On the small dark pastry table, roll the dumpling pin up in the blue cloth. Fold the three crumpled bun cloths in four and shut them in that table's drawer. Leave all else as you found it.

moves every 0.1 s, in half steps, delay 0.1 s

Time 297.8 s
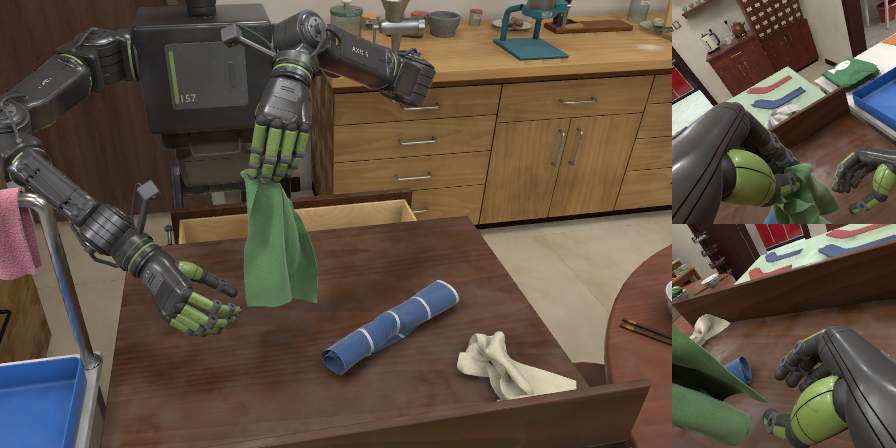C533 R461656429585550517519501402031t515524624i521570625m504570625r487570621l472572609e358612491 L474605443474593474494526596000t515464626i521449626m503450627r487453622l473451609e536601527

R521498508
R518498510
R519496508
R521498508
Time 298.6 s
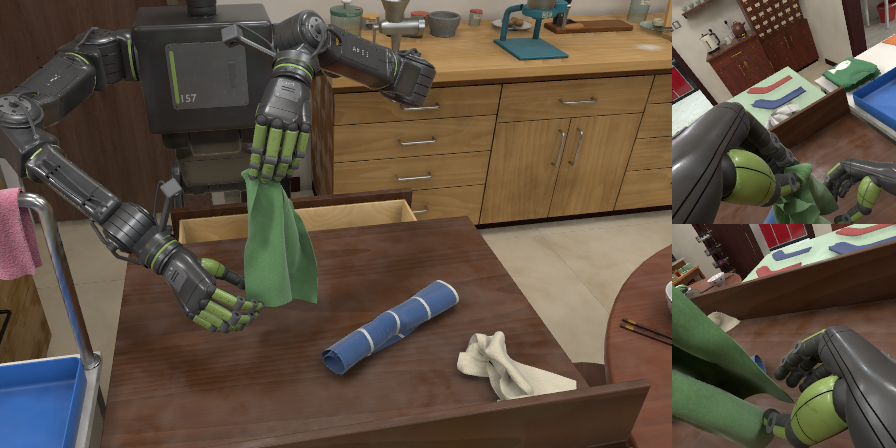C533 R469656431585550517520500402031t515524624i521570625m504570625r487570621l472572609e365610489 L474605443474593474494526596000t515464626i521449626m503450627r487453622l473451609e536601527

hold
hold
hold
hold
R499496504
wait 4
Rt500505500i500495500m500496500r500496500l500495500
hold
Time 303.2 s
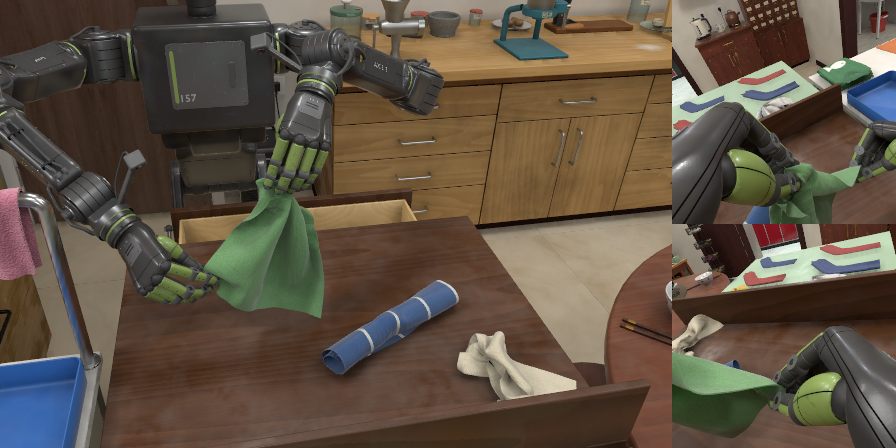C533 R452645430579559514519497402000t515541625i522551626m503549625r487547621l473549609e353594493 L479611445461589477492521597000t514464626i521449626m503450627r487453622l473451609e542607532

R465460503496500511500e485456515 L509518506504500513500
R467460504496502511500e484460517 L507520505504502513500
R473460505494502509500e489462516 L505518503504502513500
R476460506494500509500e493460517 L505518503504500513500
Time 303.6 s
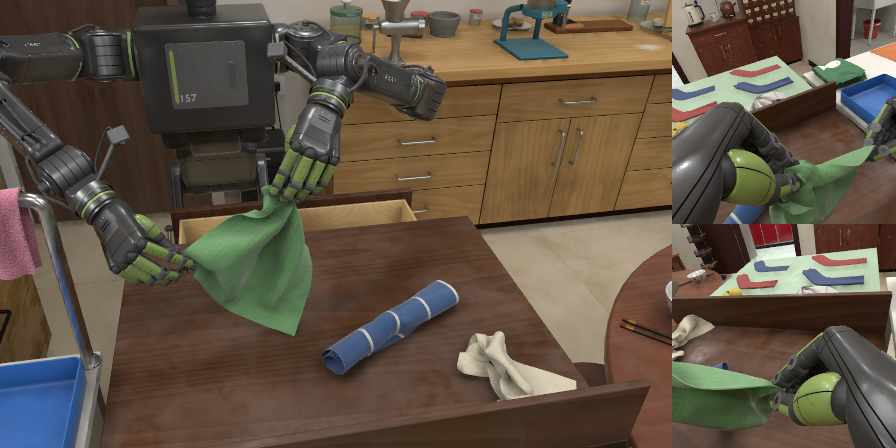C533 R444638431575566511519495402000t515541625i522551626m503549625r487547621l473549609e349583496 L481615446452585480490518598000t514464626i521449626m503450627r487453622l473451609e544612535

R480458508496500509500 L504518503504500513500
R484458509496500509500 L501520504504500513500
R488458510496500509500 L499520504504498513500e506510509
R492458509496500511500 L497520504504498513500e506516511
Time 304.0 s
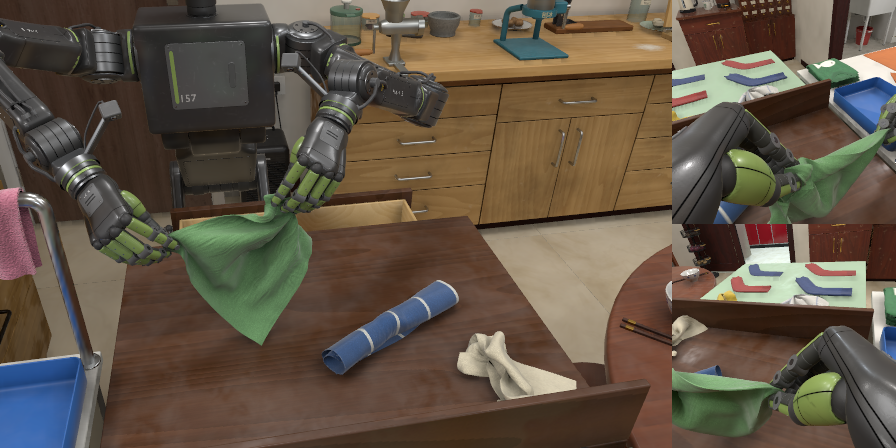C533 R439629432570571508519492402000t515541625i522551626m503549625r487547621l473549609e348574500 L481619446444581483489514598000t514464626i521449626m503450627r487453622l473451609e545616537

R496456511493502513500 L495520503502498513500e501520506
R502454513491502513500e517452520 L493522503502498513500e501520506
R504454513491502513500e515460519 L491522502504498513500
R504454513491502513500e517464520 L489524502504498513500
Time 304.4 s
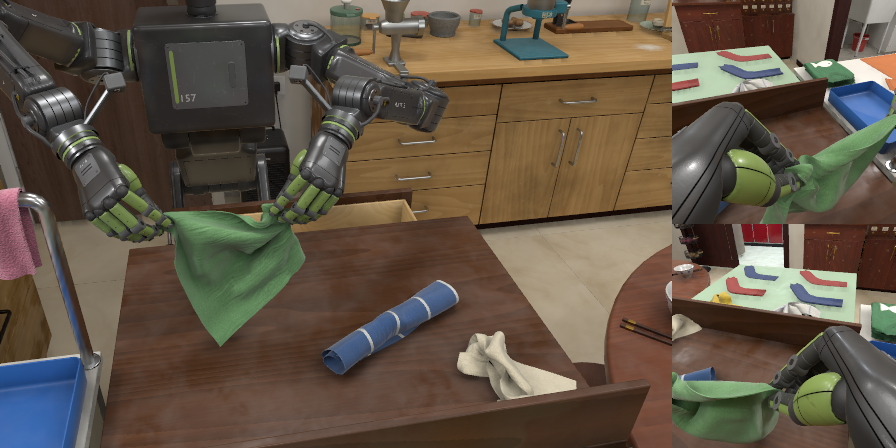C533 R438621433564577504519489402000t515541625i522551626m503549625r487547621l473549609e350563505 L480624446436575483487511599000t514464626i521449626m503450627r487453622l473451609e546619539

R506454513491502515500e516464522 L486524499502498513500
R509452514491502515500e515470519 L484522501502498513500
R511450514493502515500e513474517 L482522500504498513500
R515450517493502513500e514478513 L480524500504496513500
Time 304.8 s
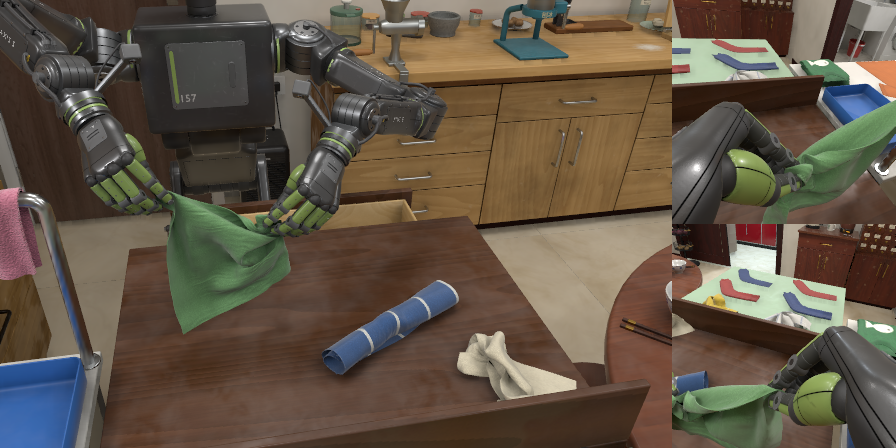C533 R440611435556583498519485403000t515541625i522551626m503549625r487547621l473549609e353555510 L477629446430569484484507599000t514464626i521449626m503450627r487453622l473451609e546623540

R517448518491504513500e514482511 L478526498504496513500
R519448516491502515500e515486509 L478526500504498513500
R521452516491502513500e516490503 L478524500502498511500
R521456516494502511500e514492501 L480520498502498511500
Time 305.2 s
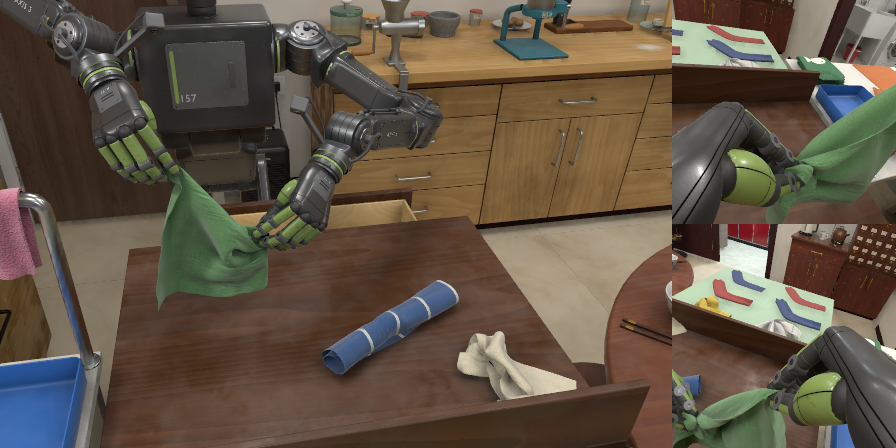C533 R443601438547588492519482403000t515541625i522551626m503549625r487547621l473549609e356551513 L473634446423562484482503598000t514464626i521449626m503450627r487453622l473451609e544628540

R518464514494502509500e513496498 L482518498502498509500
R513472509e511498498 L488514500
R505482505498500502500e506500499
Re502502498 L498506502500500500500
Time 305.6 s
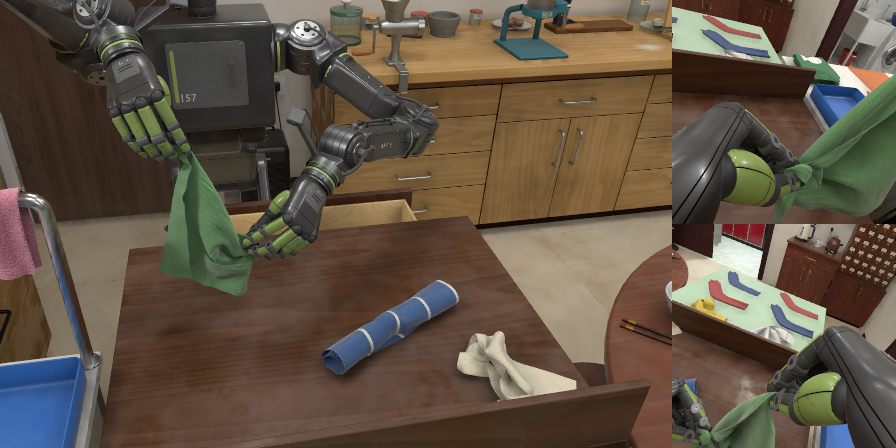C533 R447595441541591488519479404000t514541625i522552626m503549625r487547621l473549609e359549513 L469637445420557484481501598000t514464626i521449626m503449628r487453622l473451609e542631539

hold
Rt502513495
L502502502
hold
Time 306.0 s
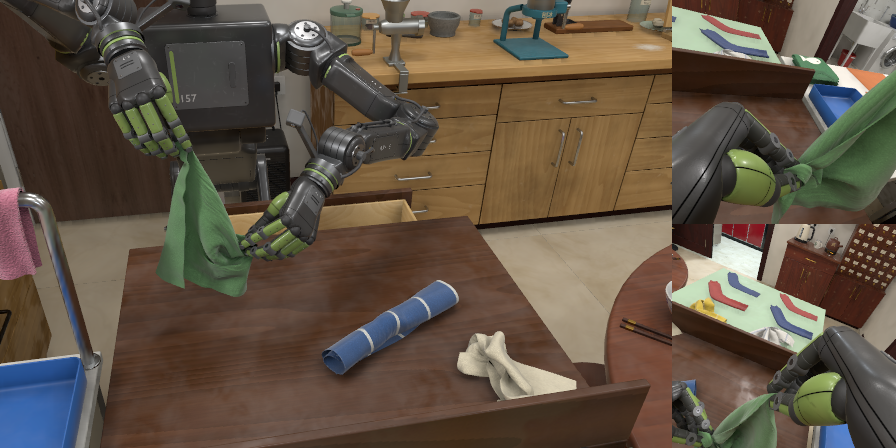C533 R447594441540591488519479404000t514541625i522551626m503549625r487547621l473549609e359549513 L468638445419557484481501598000t514464626i521449626m503449628r487453622l473451609e542632539

hold
hold
hold
hold
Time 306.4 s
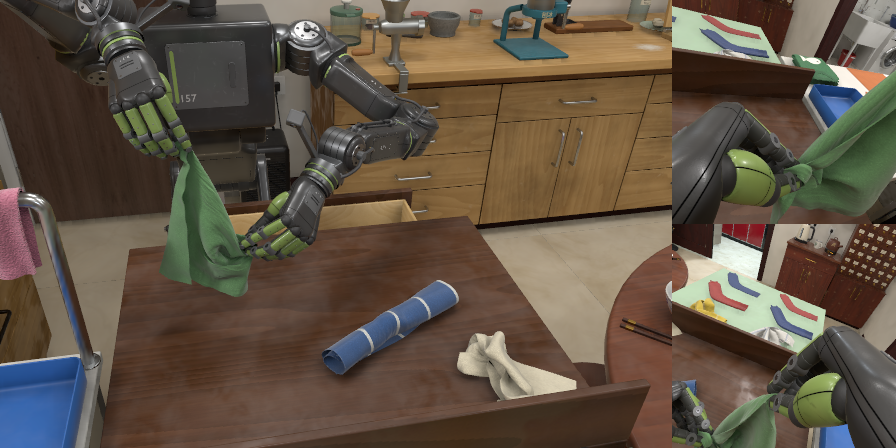C533 R447594441540591488519479404000t514540625i522551626m503548625r487547621l473549609e359549513 L468638445419557484481501598000t514464626i521449626m503449628r487453622l473451609e542632539

hold
hold
hold
hold
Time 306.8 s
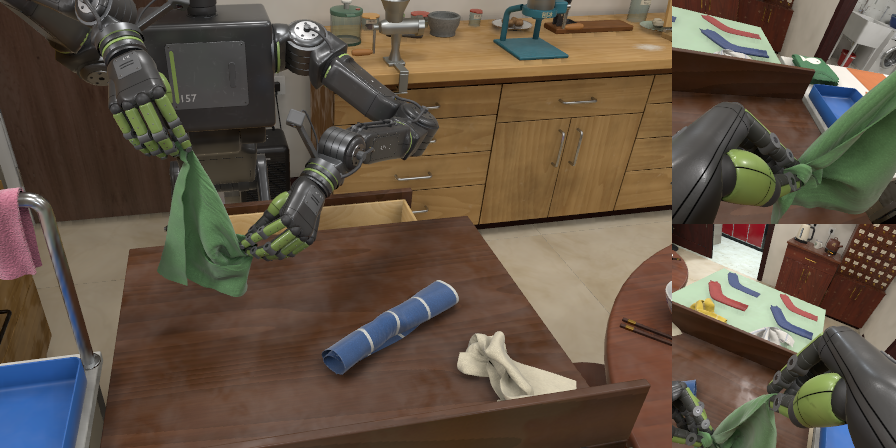C533 R447594441540591488519479404000t514540625i522551626m503548625r487547621l473549609e359549513 L468638445419557484481501598000t514464626i521449626m503449628r487453622l473451609e542632539

hold
hold
hold
hold
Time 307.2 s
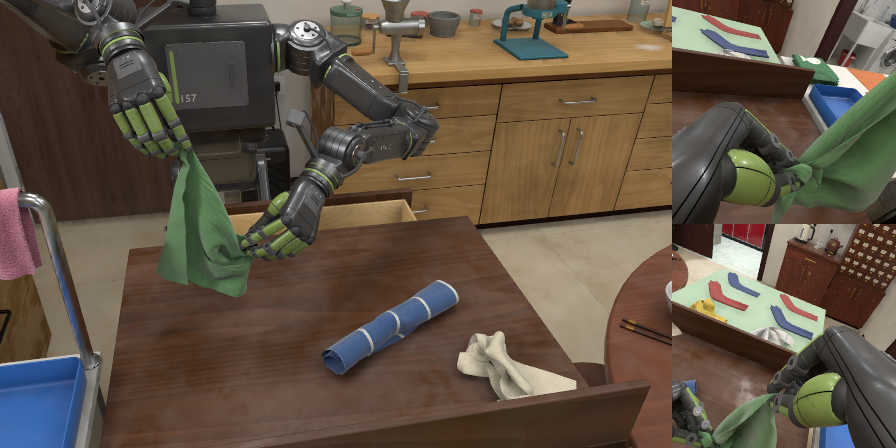C533 R447594441540591488519479404000t514540625i522551626m503548625r487547621l473549609e359549513 L468638445419557484481501598000t514464626i521449626m503449628r487453622l473451609e542632539

hold
hold
hold
hold
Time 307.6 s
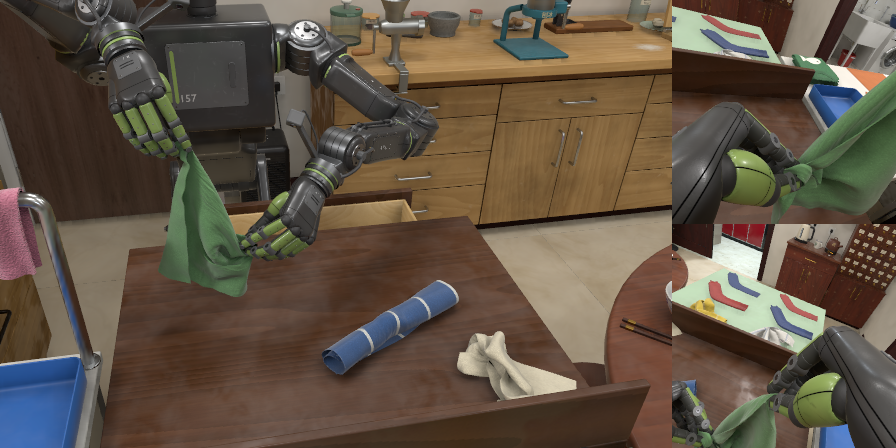C533 R447594441540591488519479404000t514540625i522551626m503548625r487547621l473549609e359549513 L468638445419557484481501598000t514464626i521449626m503449628r487453622l473451609e542632539

hold
hold
hold
hold
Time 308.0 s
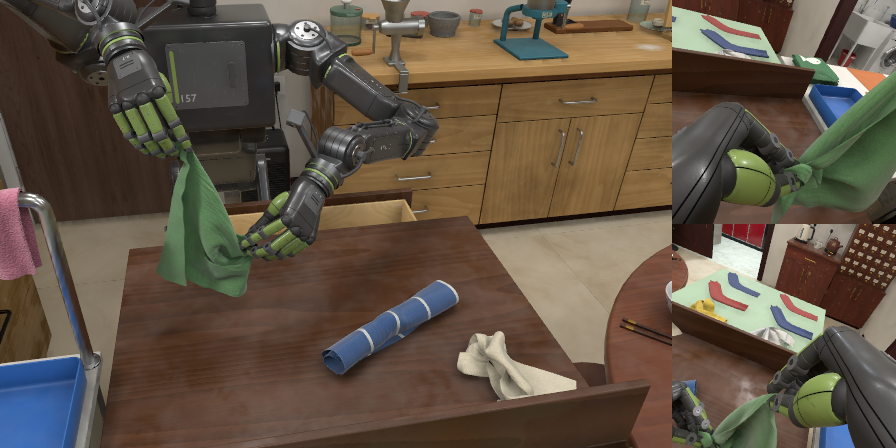C533 R447594441540591488519479404000t514540625i522551626m503548625r487547621l473549609e359549513 L468638445419557484481501598000t514464626i521449626m503449628r487453622l473451609e542632539

hold
hold
hold
hold
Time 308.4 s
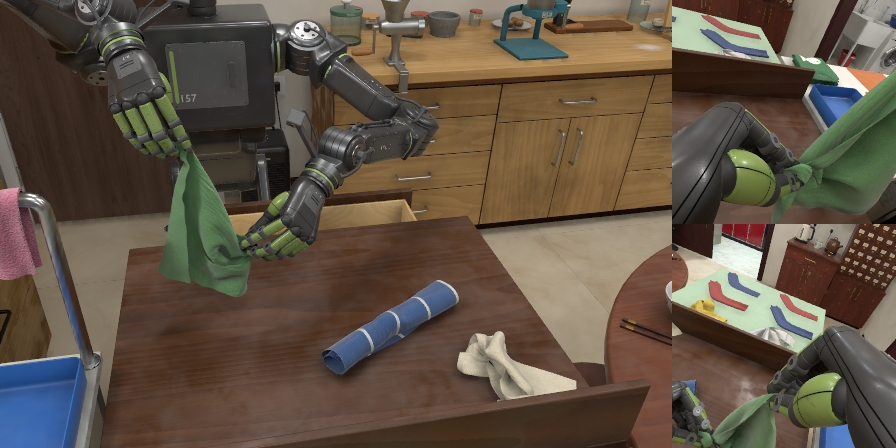C533 R447594441540591488519479404000t514540625i522551626m503548625r487547621l473549609e359549513 L468638445419557484481501598000t514464626i521449626m503449628r487453622l473451609e542632539

hold
hold
L500500502t502483495i500506498m501506497r500499500
L498498502t501492497i500498499m501498498r500492501l498494501
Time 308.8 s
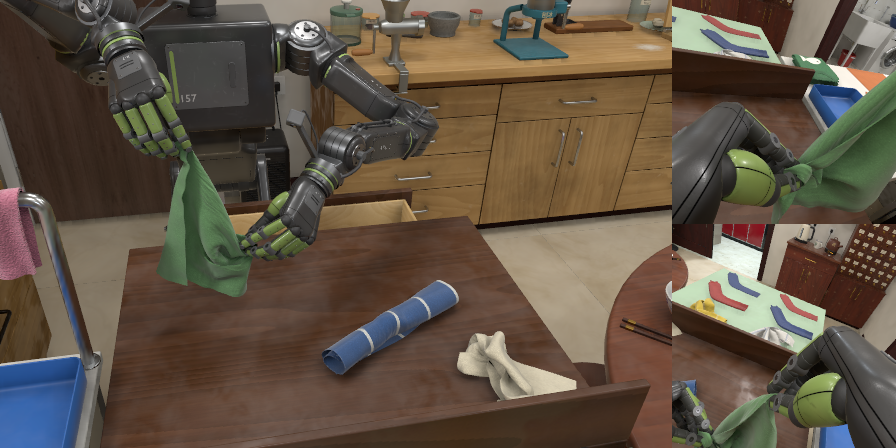C533 R447594441540591488519479404000t514540625i522551626m503548625r487547621l473549609e359549513 L468638445419557484481501598000t514464626i521449626m503450628r487453622l473451609e542632539

L496496501t501507499i500486501m500486499r499481501l497482501
L495496503t501516499i500478500m500479498r499475500l499476500
R499498504 Lt500518499m500482499r501482499l501483499
L498494502t500512499i500488498m500488499r501489499l501491499
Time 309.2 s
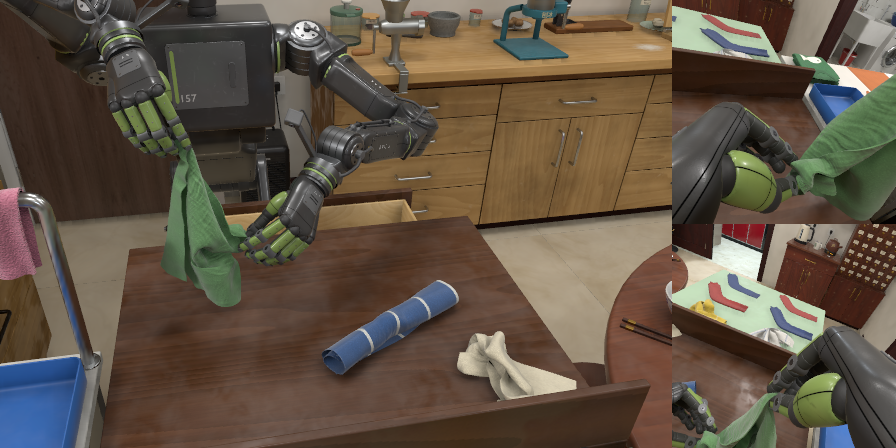C533 R447593441541591488519479404000t514540625i522551626m503549625r487547621l473549609e359549513 L468638445420557484480500598017t515469625i521438627m504437626r486436623l470435611e542632539

Lm500495500l502495499
Lt500501500
Li500499500
Ll500499500
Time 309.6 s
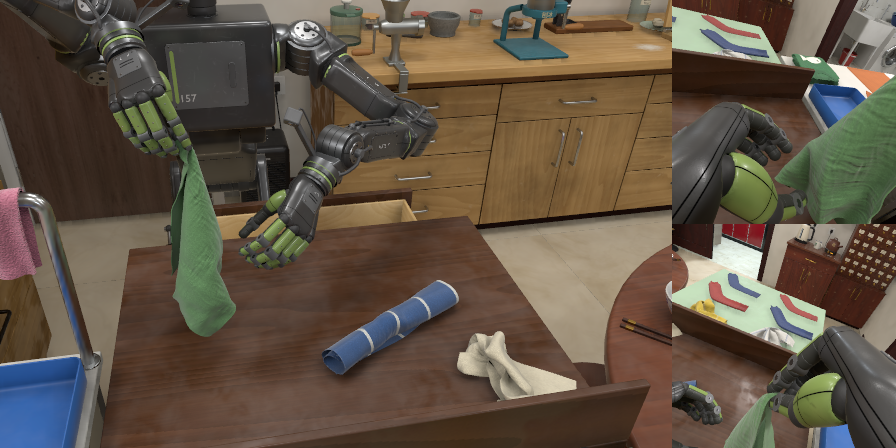C533 R447594441541591488519479404000t514540625i522551626m503549625r487547621l473549609e359549513 L468637445420557484480500598040t515481624i521426625m504425625r487425622l473424609e542631539

hold
hold
hold
hold
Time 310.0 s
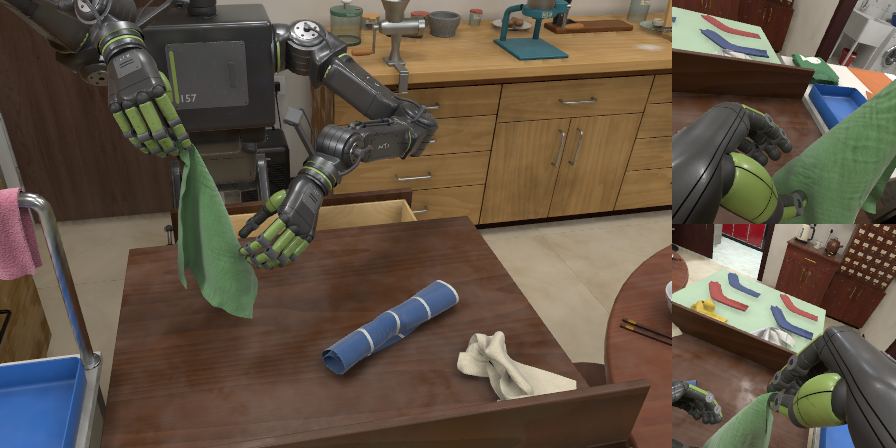C533 R447594441541591488519479404000t514540625i522551626m503549625r487547621l473549609e359549513 L468637445420557484481501598040t515481624i521426625m504425626r487425622l473423609e542631539

L497498504
hold
L498498502
hold
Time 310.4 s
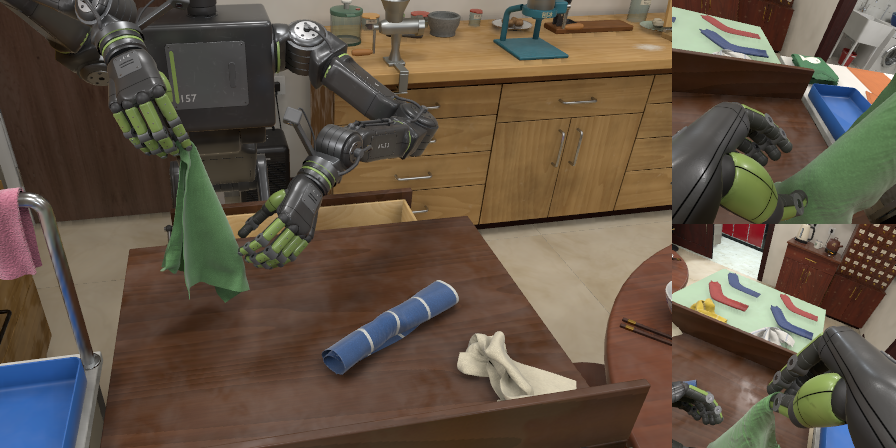C533 R447594441541591488519479404000t514540625i522551626m503549625r487547621l473549609e359549513 L468637445420557484481501598040t515481624i521426625m504425626r487425622l473423609e542631539

hold
hold
hold
hold
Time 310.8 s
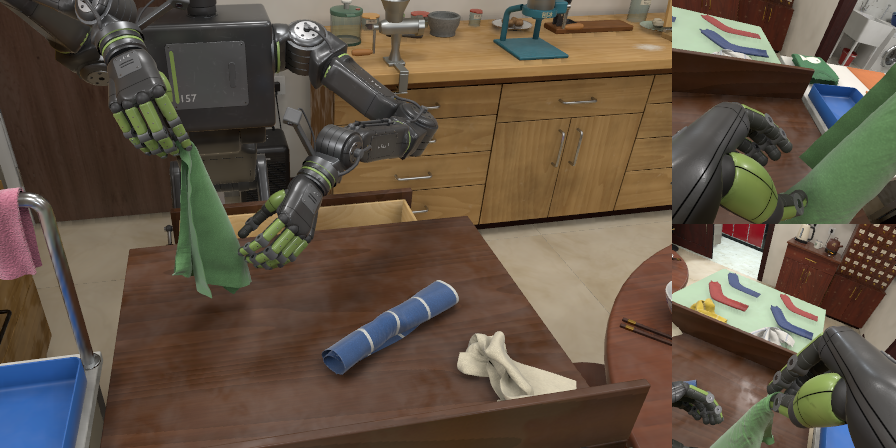C533 R447594441541591488519479404000t514540625i522551626m503549625r487547621l473549609e359549513 L468637445420557484480500598040t515481624i521426625m504425626r487425622l473423609e542631539

hold
L502500502t500499500m500501500r500504500l500503500
L505504505t500495499i500502500m500502499
L513508507t500496500i500504500m500504500l500503500
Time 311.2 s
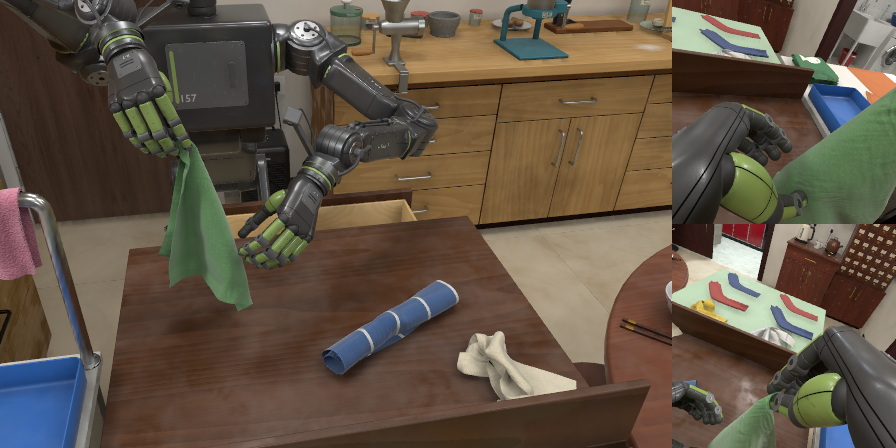C533 R447594441541591488519479404000t514540625i522551626m503549625r487547621l473549609e359549513 L468637445420557484481501598040t515481624i521426625m504426626r487426622l472424609e542631539

L517510507500500502500t500497500i500501500m500501500
L519514506i500502500m500502500
L519516508500500502500t500497500
L519514508500500502500t500501500i500499500m501500500
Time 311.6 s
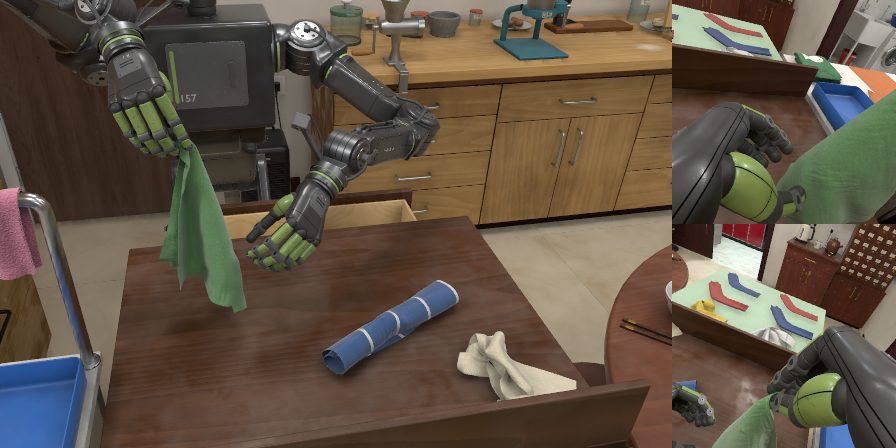C533 R447594441541591488519479404000t514540625i522551626m503549625r487547621l473549609e359549513 L471640446419557484481500598034t515477624i521428625m504428625r487429622l472427609e543633541

L521514508500500502500t500501500i500501500m501500500
L521516508502500502500
L519516508502500502500i500501500
L521516508500500502500m499500500
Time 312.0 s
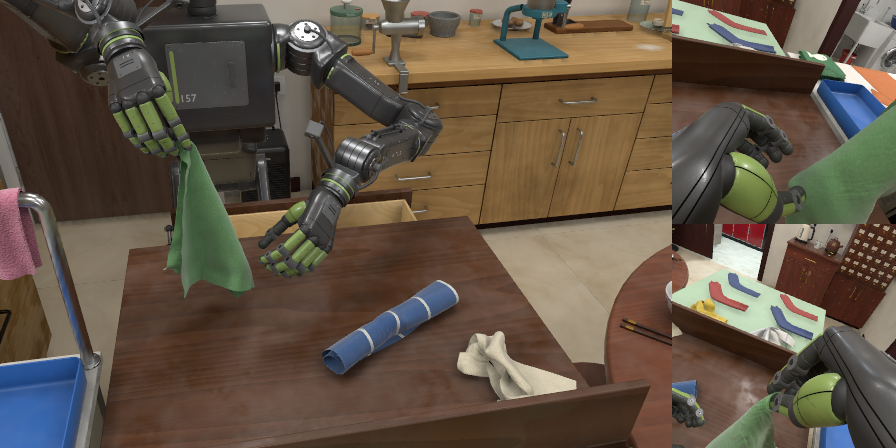C533 R447594441541591488519479404000t514540625i522551626m503549625r487547621l473549609e359549513 L475644447418555484481500598033t515477624i521429625m505429625r487429622l472427609e545634545

R498498502 L521516508
L517512507500500502500
L515512507500500502500
L513510505500500502500
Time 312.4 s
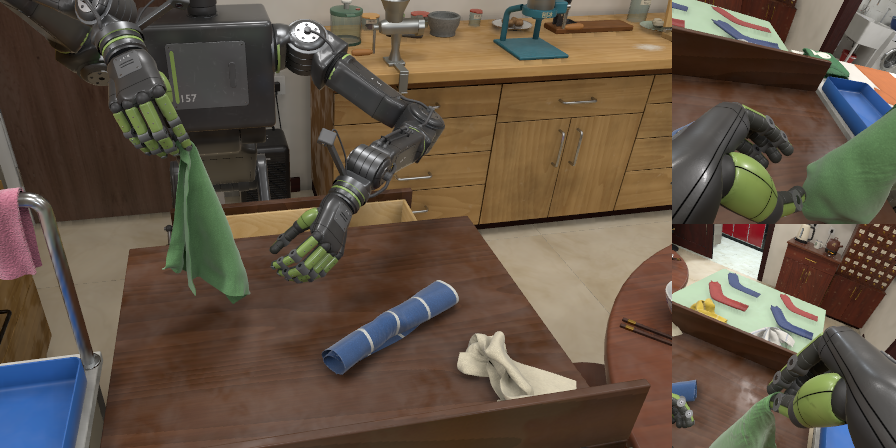C533 R447594441540591488519479404000t514540625i522551626m503549625r487547621l473549609e359549513 L480647448417554484481500598033t515477624i521429625m504429625r487429622l472427609e547635548

L509504504
hold
L498500502
hold
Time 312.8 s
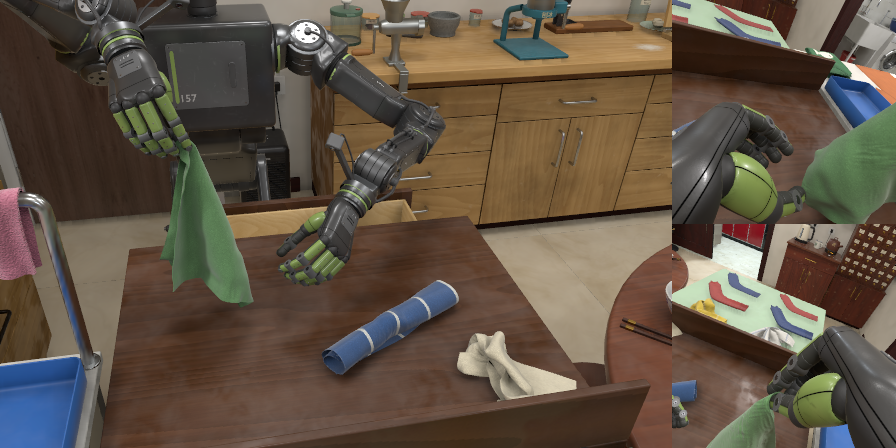C533 R447594441540591488519479404000t514540625i522551626m503549625r487547621l473549609e359549513 L482649449417553484481500598033t515477624i521429625m504429625r487429622l472427609e548636550

hold
hold
hold
hold
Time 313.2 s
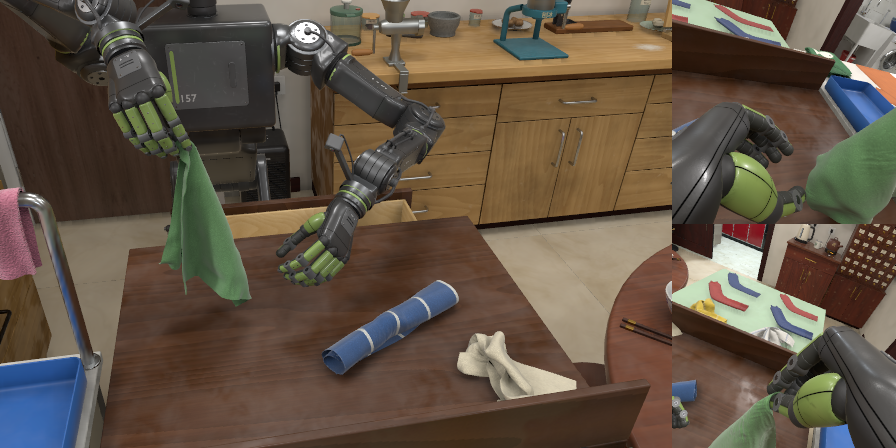C533 R447594441541591488519479404000t514540625i522551626m503549625r487547621l473549609e359549513 L482649449417553484481500598033t515477624i521429625m504429625r487429622l472427609e547636550

hold
hold
hold
hold
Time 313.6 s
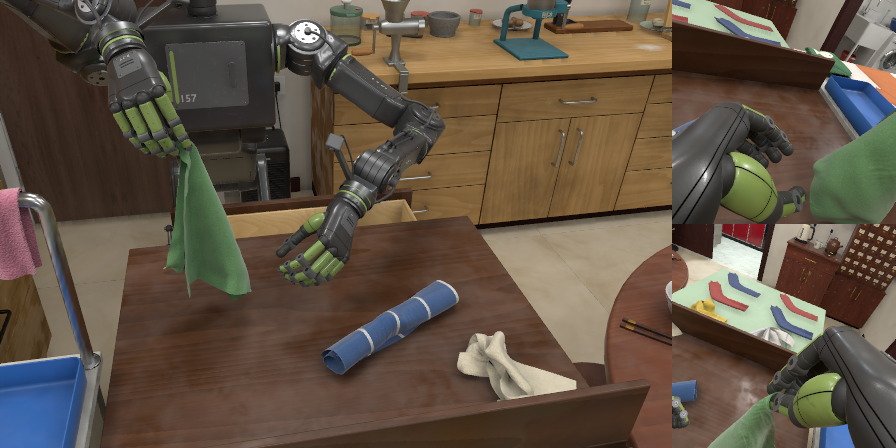C533 R447594441540591488519479404000t514540625i522551626m503549625r487547621l473549609e359549513 L482649449417553484481500598033t515477624i521429625m504429625r487429622l472427609e547636550

hold
hold
hold
hold
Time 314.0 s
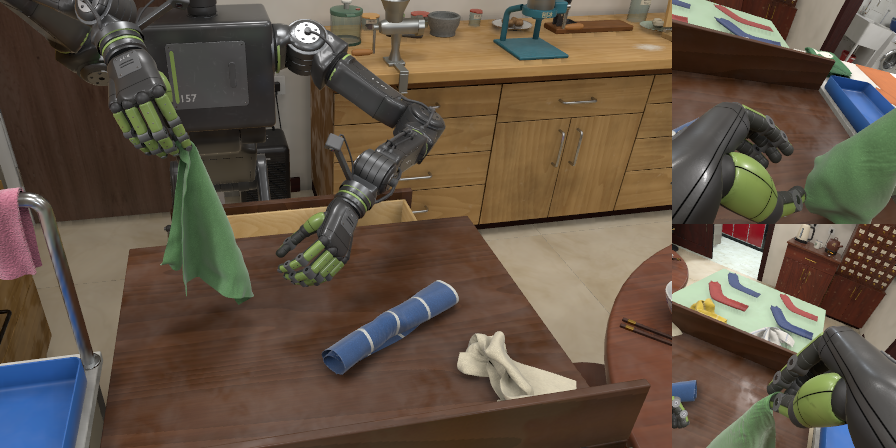C533 R447594441540591488519479404000t514540625i522551626m503549625r487547621l473549609e359549513 L482649449417553484481500598033t515477624i521429625m504429625r487429622l472427609e547636550

hold
hold
hold
hold
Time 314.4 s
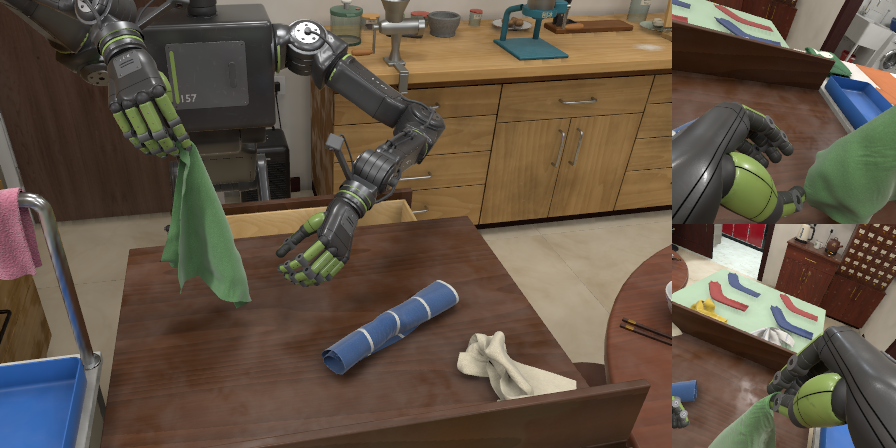C533 R447594441540591488519479404000t514540625i522551626m503549625r487547621l473549609e359549513 L482649449417553484481500598033t515477624i521429625m504429625r487429622l472427609e547636550

hold
hold
hold
hold
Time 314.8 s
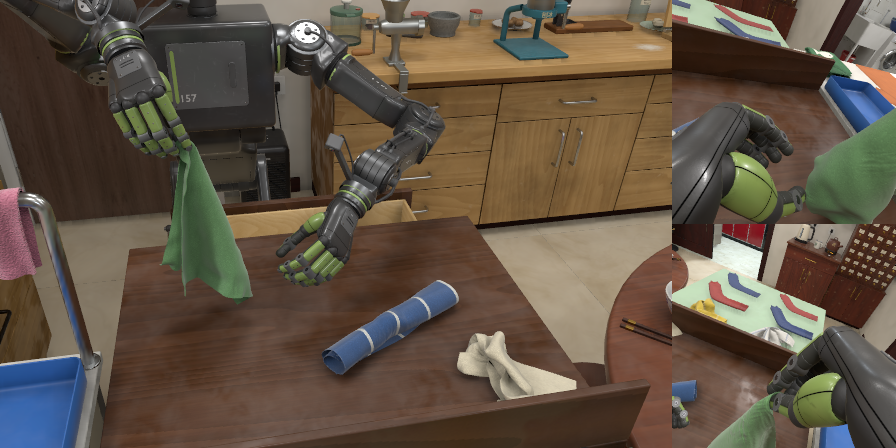C533 R447594441540591488519479404000t514540625i522551626m503549625r487547621l473549609e359549513 L482649449417553484481500598033t515477624i521429625m504429625r487429622l472427609e547636550

hold
hold
hold
hold
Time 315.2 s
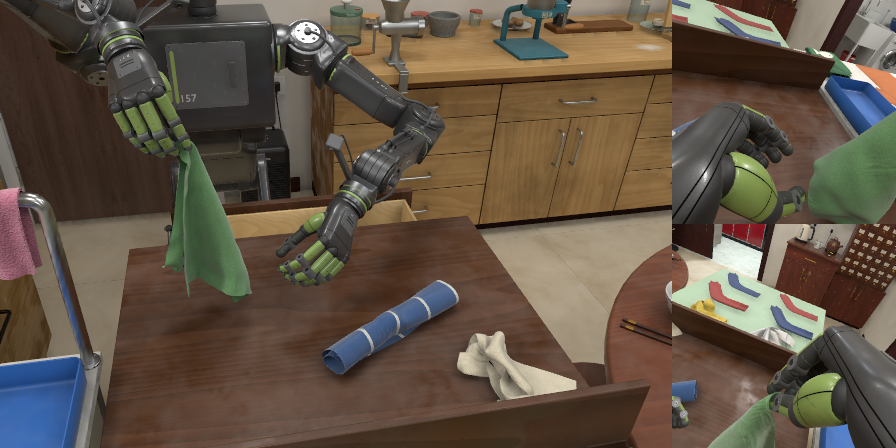C533 R447594441540591488519479404000t514540625i522551626m503549625r487547621l473549609e359549513 L482649449417553484481500598033t515477624i521429625m504429625r487429622l472427609e547636550

hold
hold
hold
hold
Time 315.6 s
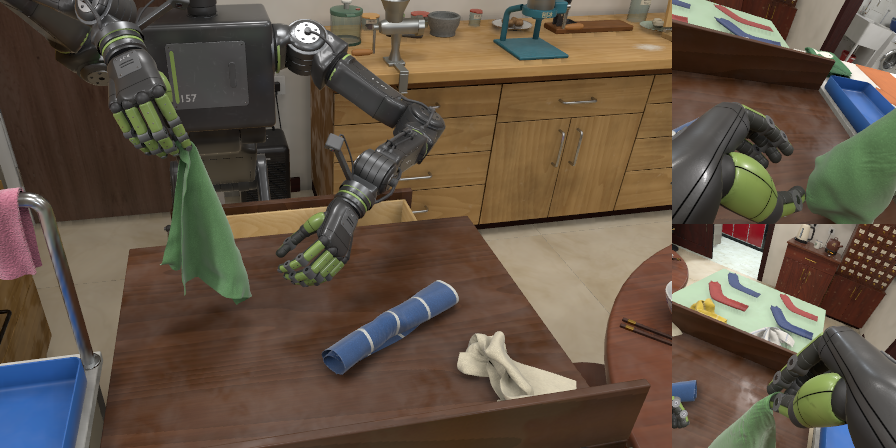C533 R447594441540591488519479404000t514540625i522551626m503549625r487547621l473549609e359549513 L482649449417553484481500598033t515477624i521429625m504429625r487429622l472427609e547636550

hold
hold
hold
hold
R497496504500494502500
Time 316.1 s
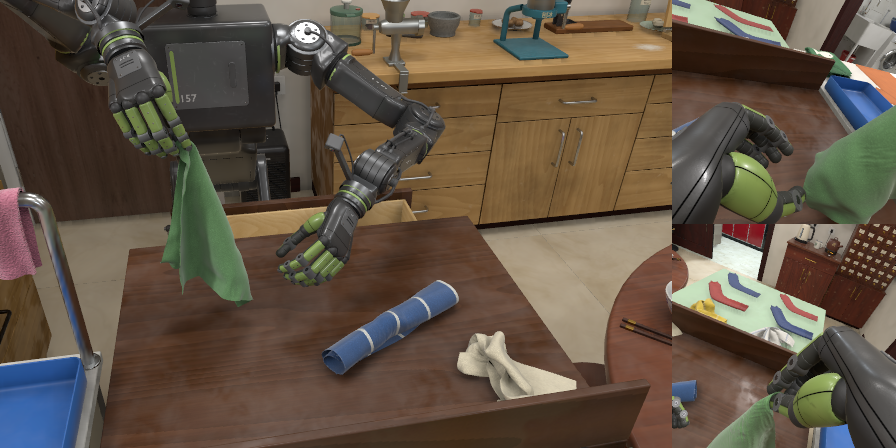C533 R447594441540591488519479404000t514540625i522551626m503549625r487547621l473549609e359549513 L482649449417553484481500598033t515477624i521429625m504429625r487429622l472427609e547636550

R497494505499488504500
R497492505499482506500
R496492507499476506500
R498492510498470508500
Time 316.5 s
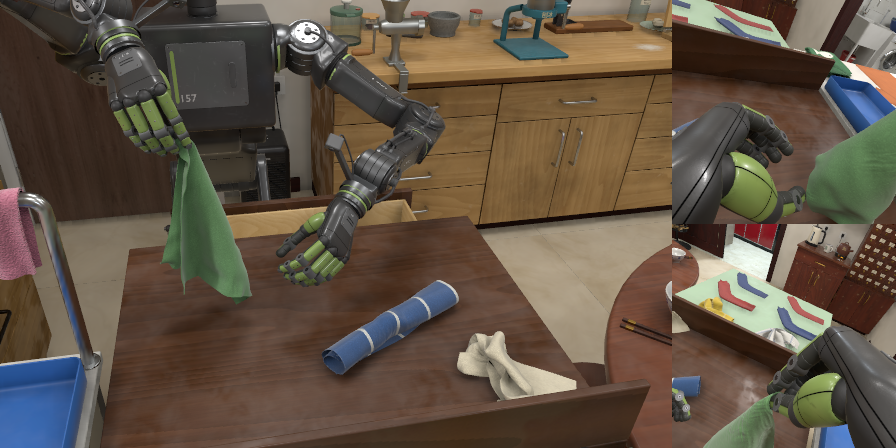C533 R447593442539592491527479406000t514540625i522550626m503549625r487547621l473549609e357551512 L482649449417553484481500598033t515477624i521429625m504429625r487429622l472427609e547636550

R496490509498468508500
R496488509498466508500
R498490510496466509500
R498492508496466509500
